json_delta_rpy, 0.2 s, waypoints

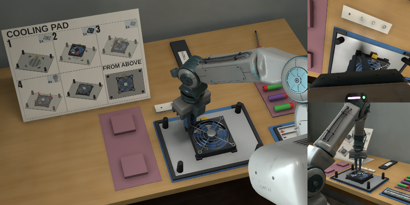R 516 310 47, 0 0 -100, 66 -75 0, 15. Base. Camera -353 355 1181, 64 5 -77, 7 -100 -1

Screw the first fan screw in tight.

{"arm": {"position": {"x": 0.2, "y": 0.4, "z": -0.3}, "rotation": {"roll": -0.1, "pitch": -0.1, "yaw": -0.2}, "grip": 0.00}}
